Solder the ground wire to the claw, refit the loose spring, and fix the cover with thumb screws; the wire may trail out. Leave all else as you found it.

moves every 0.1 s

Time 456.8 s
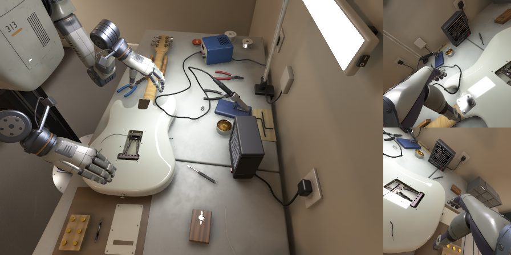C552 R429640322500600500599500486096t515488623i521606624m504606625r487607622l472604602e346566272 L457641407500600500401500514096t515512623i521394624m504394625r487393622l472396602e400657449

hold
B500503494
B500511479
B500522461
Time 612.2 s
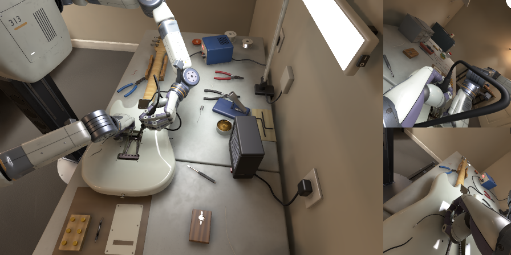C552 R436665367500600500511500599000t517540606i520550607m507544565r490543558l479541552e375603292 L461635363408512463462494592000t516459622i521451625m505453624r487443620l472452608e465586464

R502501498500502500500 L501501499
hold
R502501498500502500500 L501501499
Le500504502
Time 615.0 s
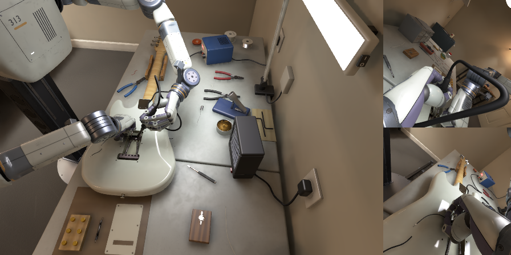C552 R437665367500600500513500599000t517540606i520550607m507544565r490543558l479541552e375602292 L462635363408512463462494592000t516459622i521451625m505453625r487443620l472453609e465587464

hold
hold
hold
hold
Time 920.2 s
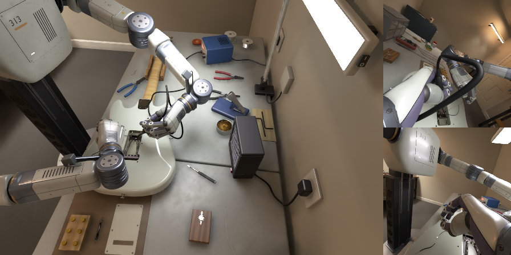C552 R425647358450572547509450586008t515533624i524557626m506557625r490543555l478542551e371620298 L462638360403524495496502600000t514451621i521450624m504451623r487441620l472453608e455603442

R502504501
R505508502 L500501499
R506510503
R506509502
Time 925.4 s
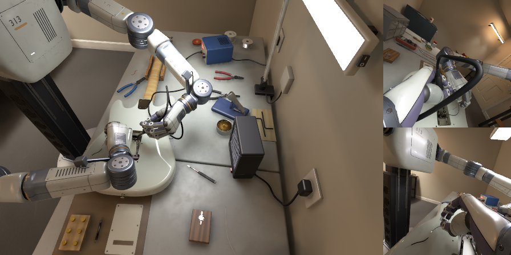C552 R429652359450572547509450586008t515533624i524557626m506557625r490543555l478542551e376621301 L462638360403524495496502600000t514451621i521450624m504451623r487441620l472453608e455604441

hold
hold
hold
hold
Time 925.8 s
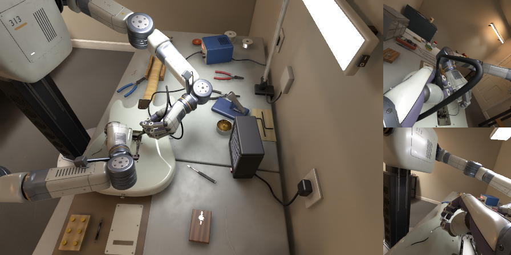C552 R429652359450572547509450586008t515533624i524557626m506557625r490543555l478542551e376621301 L462638360403524495496502600000t514451621i521450624m504451623r487441620l472453608e455604441

hold
hold
hold
hold
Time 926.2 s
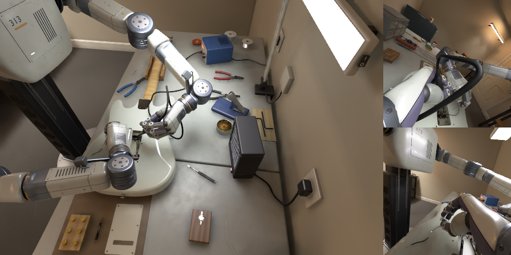C552 R429652359450572547509450586008t515533624i524557626m506557625r490543555l478542551e376621301 L462638360403524495496502600000t514451621i521450624m504451623r487441620l472453608e455604441

hold
hold
hold
hold
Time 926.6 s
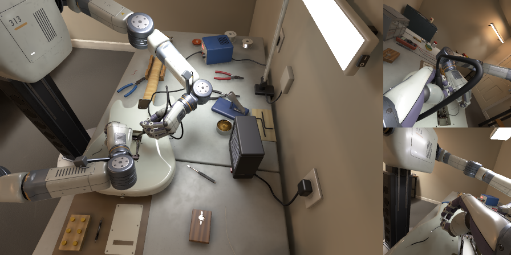C552 R429652359450572547509450586008t515533624i524557626m506557625r490543555l478542551e376621301 L462638360403524495496502600000t514451621i521450624m504451623r487441620l472453608e455604441

hold
hold
hold
hold
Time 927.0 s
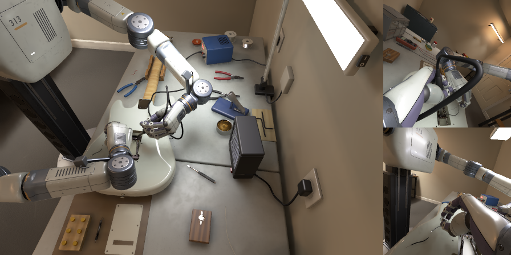C552 R429652359450572547509450586008t515533624i524557626m506557625r490543555l478542551e376621301 L462638360403524495496502600000t514451621i521450624m504451623r487441620l472453608e455604441

hold
hold
hold
hold
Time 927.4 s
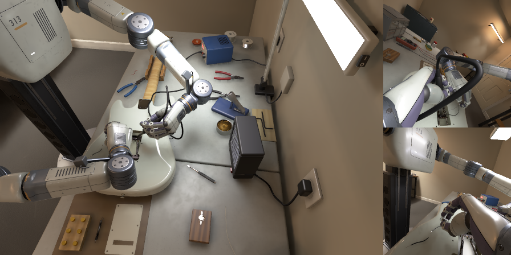C552 R429652359450572547509450586008t515533624i524557626m506557625r490543555l478542551e376621301 L462638360403524495496502600000t514451621i521450624m504451623r487441620l472453608e455604441

hold
hold
hold
hold
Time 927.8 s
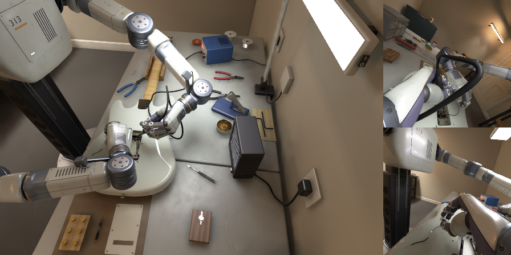C552 R429652359450572547509450586008t515533624i524557626m506557625r490543555l478542551e376621301 L462638360403524495496502600000t514451621i521450624m504451623r487441620l472453608e455604441

hold
hold
hold
hold
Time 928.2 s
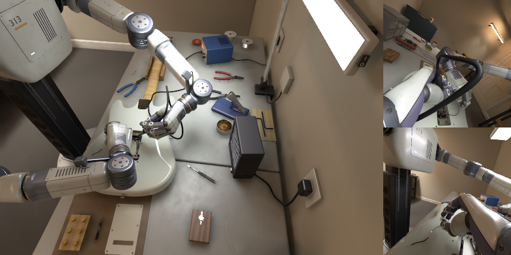C552 R429652359450572547509450586008t515533624i524557626m506557625r490543555l478542551e376621301 L462638360403524495496502600000t514451621i521450624m504451623r487441620l472453608e455604441

hold
R499499500
R499498500
R498496500
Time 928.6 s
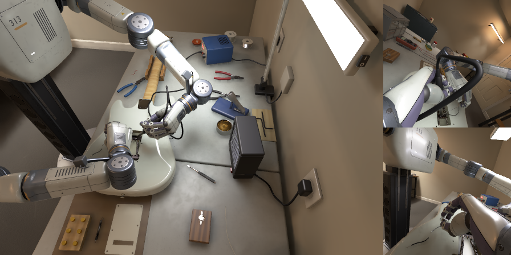C552 R429652359450572547509450586008t515533624i524557626m506557625r490543555l478542551e376621301 L462638360403524495496502600000t514451621i521450624m504451623r487441620l472453608e455604441

R498495500
R496494499
R495493498
R493491496
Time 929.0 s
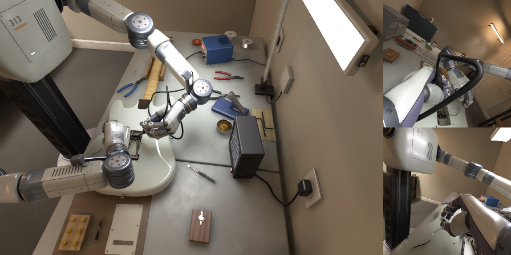C552 R428650359450573547509450586008t515533624i524557626m506557625r490543555l478542551e374621300 L462638360403524495496502600000t514451621i521450624m504451623r487441620l472453608e455604441

R491489494
R490489492
R490490490
R491491490
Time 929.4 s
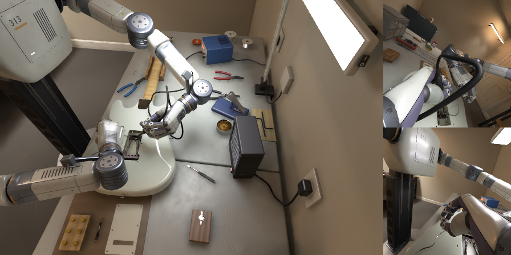C552 R424646356450573547509450586008t515533624i524557626m506557625r490543555l478542551e371619298 L462638360403524495496502600000t514451621i521450624m504451623r487441620l472453608e455604441

R491492490
R494494494
hold
hold
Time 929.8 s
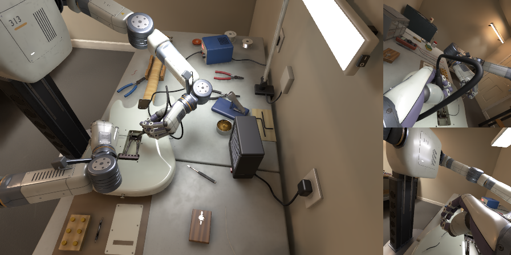C552 R422644354450572547509450586009t515533624i524557626m506557625r490543555l478542551e368617296 L462638360403524495496502600000t514451621i521450624m504451623r487441620l472453608e455604441

hold
L500500500
L500499501
L500498501
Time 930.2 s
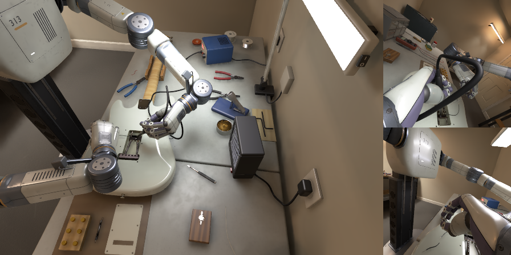C552 R422644354450572547509450586009t515533624i524557626m506557625r490543555l478542551e368617296 L462638360403524495496502600000t514451621i521450624m504451623r487441620l472453608e455604441

L500497501
L500496500
L501495500
L502493499
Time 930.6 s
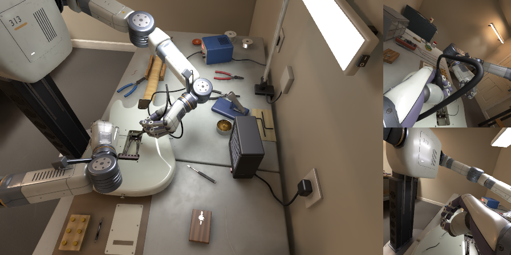C552 R422644354450572547509450586009t515533624i524557626m506557625r490543555l478542551e368617296 L462636360403524495496502600000t514451621i521450624m504451623r487441620l472453608e455603442

L503490499
L503488499
L503489500
L502493500
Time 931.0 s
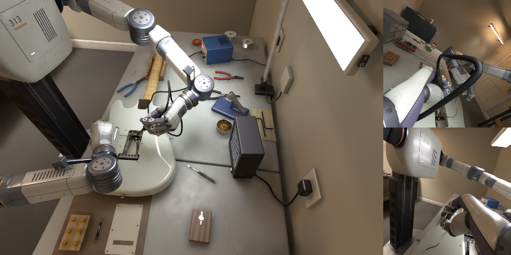C552 R422644354450572547509450586009t515533624i524557626m506557625r490543555l478542551e368617296 L463633360403524495496502600000t514451621i521450624m504451623r487441620l472453608e456601443

hold
hold
hold
hold
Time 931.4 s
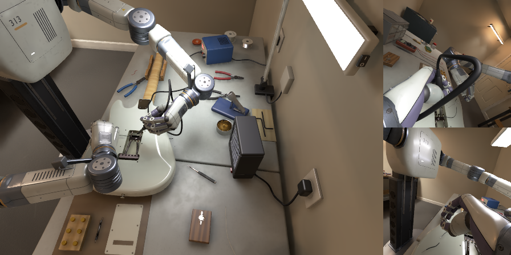C552 R422644354450572547509450586009t515533624i524557626m506557625r490543555l478542551e368617296 L463632360403524495496502600000t514451621i521450624m504451623r487441620l472453608e456600443

hold
hold
hold
hold
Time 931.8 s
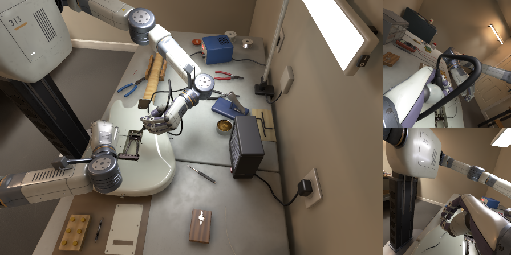C552 R422644354450572547509450586009t515533624i524557626m506557625r490543555l478542551e368617296 L463632360403524495496502600000t514451621i521450624m504451623r487441620l472453608e456600443

hold
hold
hold
hold
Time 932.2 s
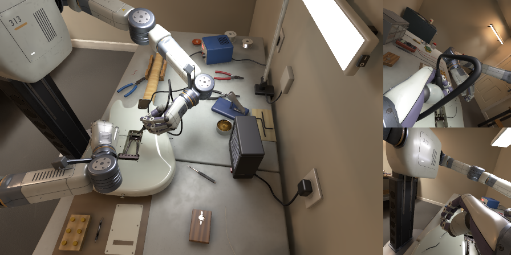C552 R422644354450572547509450586009t515533624i524557626m506557625r490543555l478542551e368617296 L463632360403524495496502600000t514451621i521450624m504451623r487441620l472453608e456600443

hold
hold
hold
hold
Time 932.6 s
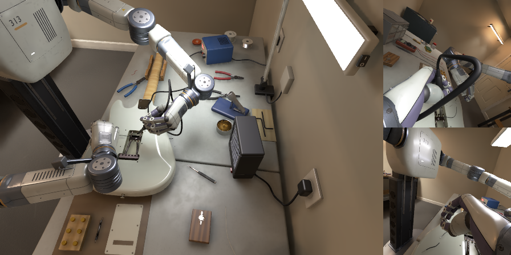C552 R422644354450572547509450586009t515533624i524557626m506557625r490543555l478542551e368617296 L463632360403524495496502600000t514451621i521450624m504451623r487441620l472453608e456600443

hold
hold
hold
hold
